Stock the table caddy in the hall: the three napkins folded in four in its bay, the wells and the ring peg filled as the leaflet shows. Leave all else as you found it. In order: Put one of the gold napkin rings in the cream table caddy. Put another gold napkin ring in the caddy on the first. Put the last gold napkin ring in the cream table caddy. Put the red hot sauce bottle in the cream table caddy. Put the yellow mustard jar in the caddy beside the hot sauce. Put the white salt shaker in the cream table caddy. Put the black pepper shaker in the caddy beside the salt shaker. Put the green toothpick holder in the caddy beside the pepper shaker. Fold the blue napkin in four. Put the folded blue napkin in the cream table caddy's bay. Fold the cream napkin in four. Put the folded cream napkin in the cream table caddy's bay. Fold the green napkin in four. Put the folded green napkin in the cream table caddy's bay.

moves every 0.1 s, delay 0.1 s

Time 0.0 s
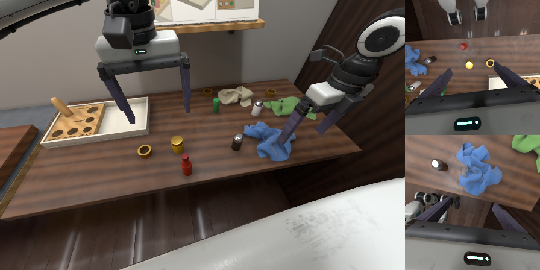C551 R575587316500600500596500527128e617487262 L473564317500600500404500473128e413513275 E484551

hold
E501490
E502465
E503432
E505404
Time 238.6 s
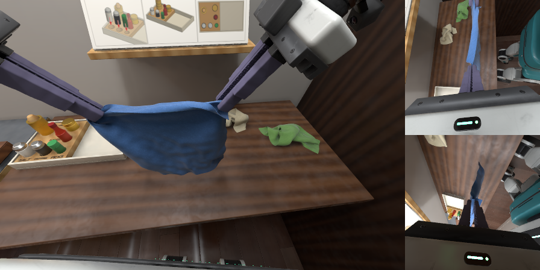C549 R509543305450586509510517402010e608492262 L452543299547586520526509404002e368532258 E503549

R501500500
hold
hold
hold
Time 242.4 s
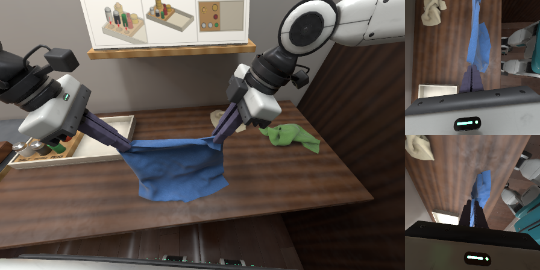C549 R509575311462592505511509401010e600496273 L451575305536593512526502403002e368540258 E503549

R498517517504501498500 L497517518504499502500
R498517517504501499500 L497517518504500502500
R499517518504500499500 L498517518503500502500
R499517519503500499500 L498517518503500502500
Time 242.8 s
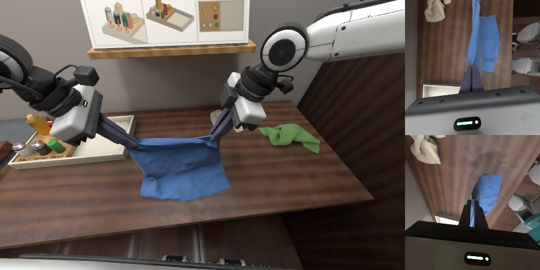C549 R508583319464593510510515402010e596498277 L450583313533593517526508404002e369542259 E503549

R498516520504500499500 L497517519504500502500
R498516518504500499500 L497516519504499502500
R498516518504501500500 L498516518504499502500e502501504
R498516519504501500500 L498516518503500501500e502503503
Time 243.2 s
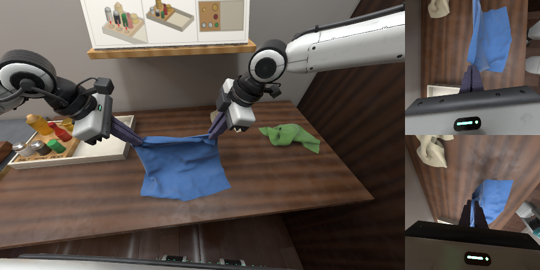C549 R507591327466593515511519402010e592502281 L450591321531593522527513405002e371545262 E503549

R498516519504500499500 L497515519503500501500
R498516519503500499500 L497516519504500501500
R498516520503500500500 L498516520504500502500
R498514520503500500500e491508507 L498514520
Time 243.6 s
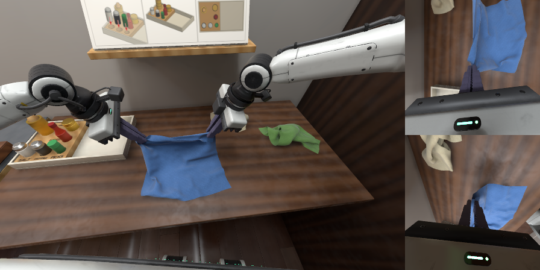C549 R506598336467592519510524403010e588506285 L449598329529592526526519405002e372548263 E503549

R499512519 L498512519
R499509518 L497510518501499500500
R498507514 L498507514
R499504509 L499504508
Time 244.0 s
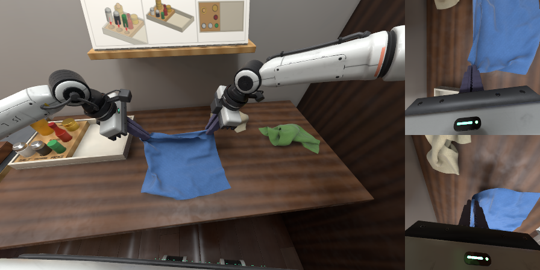C549 R505604344467592521511526404010e584512289 L448604338528592527527520406002e375551267 E503549

R500501504 L499502504
hold
hold
hold
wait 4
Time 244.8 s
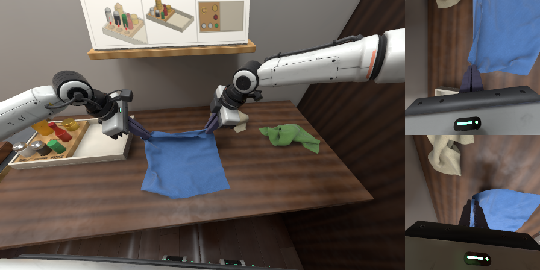C549 R505604345467592521510526404010e583513289 L448604339528592528527520406002e376551268 E503549

hold
R500502502501500500500 L500502501501500500500
R500505504502500500500 L499505503
R499510506502500500500 L499509506502500501500
R499513509503501500500 L499512509504500501500
R500516511505501501500 L499516511505500501500
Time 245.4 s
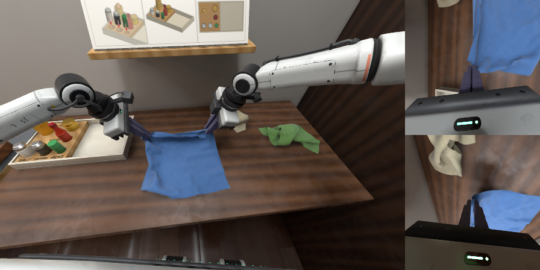C549 R505606347466591523510528405010e583514290 L447606341528591529527522406002e376552268 E503549

R499518511505500501500 L498517512505500501500
R499517511505500500500 L498516511505500501500
R499514510504500500500e494504502 L499514509504500500500
R499509507503500501500e494502502 L499510506503500500500
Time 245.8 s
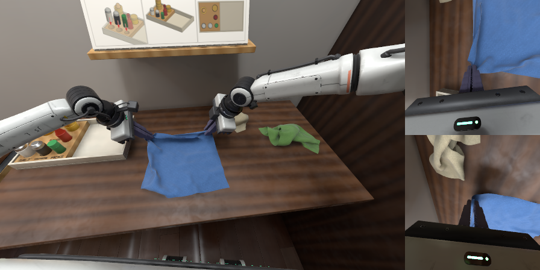C549 R505614352466589530510535407010e580518292 L447614346527589536526529408002e377555267 E503549

R500506505502500500500e497502501 L499505505
L499502502501500501500
L500501500
hold
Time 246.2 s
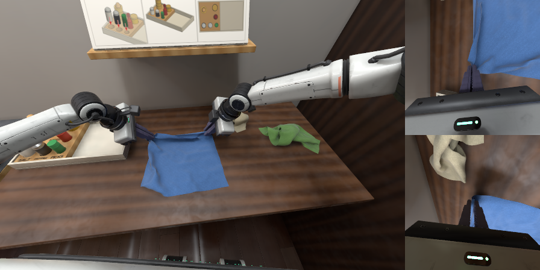C549 R504617354466588532510537408010e579519292 L447616348527588538526532409002e377556267 E503549

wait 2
R500500500500500500534 L500500500500500500540
L500500500500500500540
L500500500500500500540
L500500500500500500540
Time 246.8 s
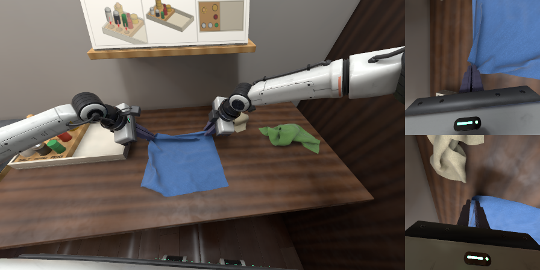C549 R504617354466588532510537408025e579519292 L447616348527588538526532409002e377556267 E503549

L500500500500500500540
L500500500500500500523
hold
hold
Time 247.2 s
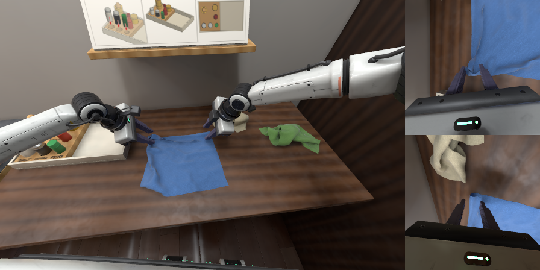C549 R504617354466588532510537408044e579519292 L447616348527588538526532409042e377556267 E503549

hold
L500500500
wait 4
R501495498 L499496498
R503490496 L499490496
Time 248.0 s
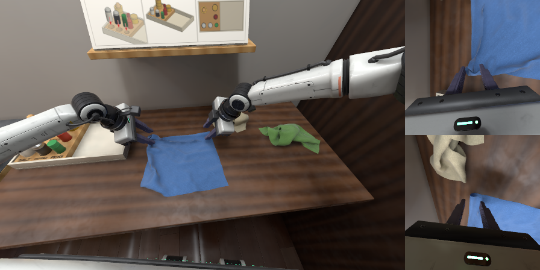C549 R504616354466588532510537408044e579519292 L447616348527588538526532409043e377556267 E503549

R504482493 L498481493
R505477489 L497476490
R507476485499500499500 L498477485499501501500
R508481479497500497500e507479491 L499483479497502503500
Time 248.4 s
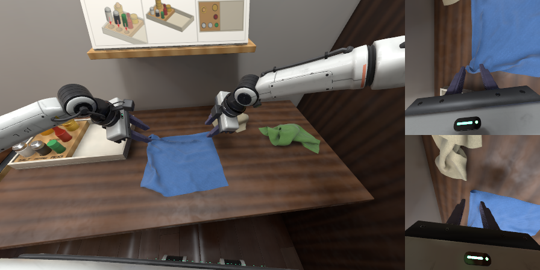C549 R506608350466588532510538408044e582514290 L446608344527588538526532409043e375553265 E503549

R508491472495499495500e502480492 L500490474494503505500
R509498467493499493500e500485494 L502498470492504506500
R510503464492499491500 L504503468491504507500
R509504463492499491500 L504504466491504507500
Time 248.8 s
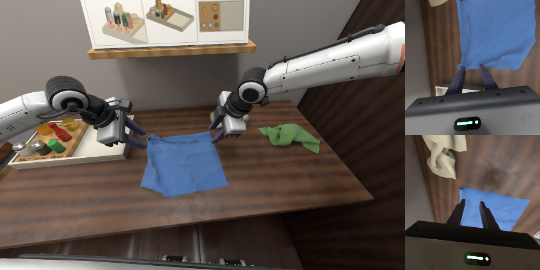C549 R510604337473593525513529405044e584505286 L446604332521593529519525405043e374550265 E503549

R509505462492499491500 L504504465491504507500
R509504462492499491500 L503505465491504508500
R510505461492499491500e492490498 L503505466491505508500
R510504462492499491500e491491498 L504504466490505507500
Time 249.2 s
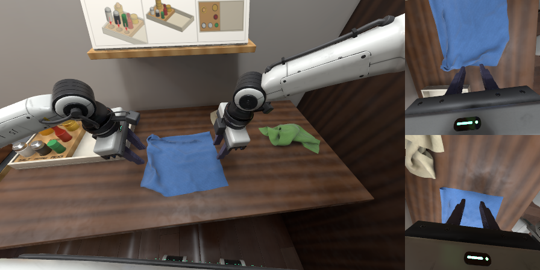C549 R514606320486598513518516403044e582501285 L447606316511598516511515402043e375550267 E503549

R509504465492499492500e491494499 L503503468491504507500e507499511
R507503469493499493500 L502503473492503506500
R506502477495500495500 L502502479494503505500
R503502485496500497500 L501502486496502503500
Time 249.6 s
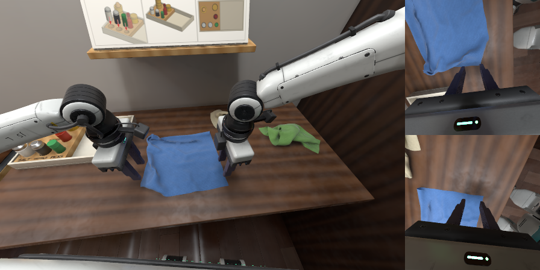C549 R518608305497600503520503402044e579497284 L448608303502600503504503400043e378550271 E503549

R502501493498500498500 L501501494
hold
R500500500 L500500500
hold
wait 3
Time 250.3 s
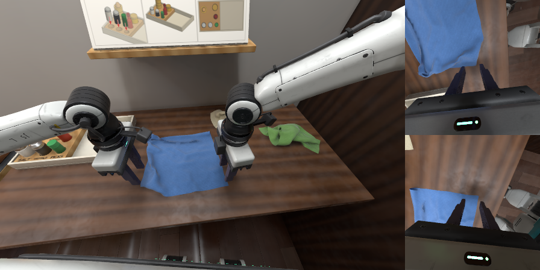C549 R519608303500600501520501402044e578497284 L449608301500600501503501400043e379551273 E503549

R500502501 L500502503
R499505501 L500505507
R498509502 L501509513499500501500
R498511503499499500500 L502511517
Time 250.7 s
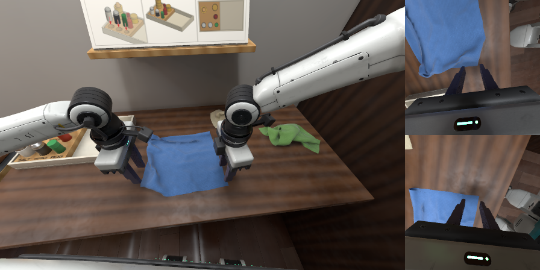C549 R518610303500600500520501402044e577499285 L449610304500600500503500400043e381552274 E503549

R498513504 L502514518
R498515504 L501515517
R498516502 L500515512
R499515501 L501515507
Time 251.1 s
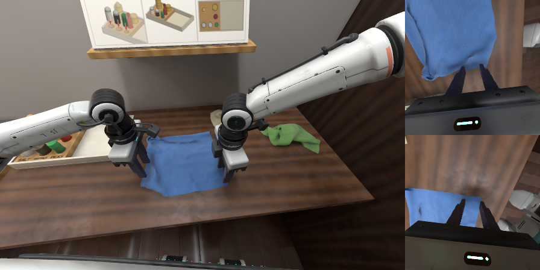C549 R517616305500600499521500402044e575502287 L449616310499600499503499400043e383554276 E503549

R500513501 L501513503
R500511500 L500511501
R500508500e495502502 L500509500
R500505500 L500506500
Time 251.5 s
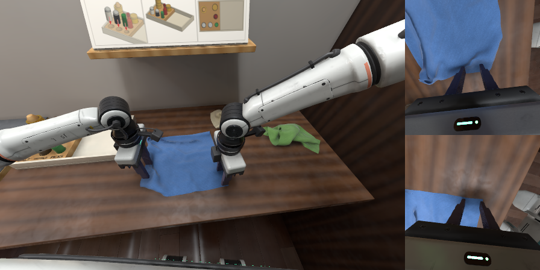C549 R517621305500600500521500402044e574506289 L450621311500600500503500400043e384556276 E503549

hold
R500501500
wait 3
R500501500 L500501500
R500502500 L500503500
